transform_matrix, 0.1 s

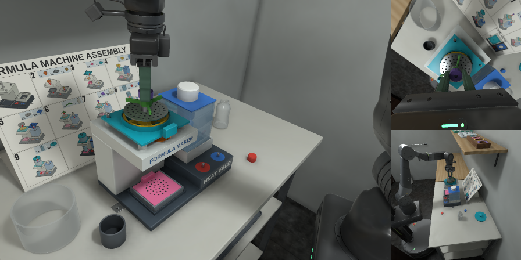R 591 110 276, 0 0 -100, 56 -83 0, 29. Base. Camera 286 524 516, 34 -77 -54, -88 -46 9
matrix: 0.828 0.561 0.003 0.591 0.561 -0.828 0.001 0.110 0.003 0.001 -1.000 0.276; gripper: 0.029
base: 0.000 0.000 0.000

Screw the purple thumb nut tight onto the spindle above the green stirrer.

matrix: 0.989 0.145 0.002 0.591 0.145 -0.989 -0.001 0.110 0.002 0.002 -1.000 0.275; gripper: 0.021
